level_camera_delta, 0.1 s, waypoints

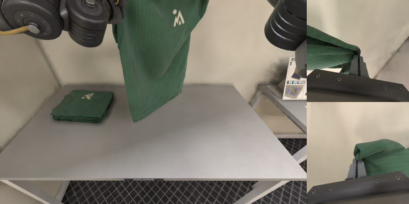R 192 -28 736, -15 24 96, 18 96 -22, 3. L -92 -21 503, 20 -34 92, -7 -94 -34, 3. Base. Head 0 40. Camera 648, 0 64 77, 100 0 0

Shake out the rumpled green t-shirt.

R499501502500500500497 L499501501499499499502 E499500
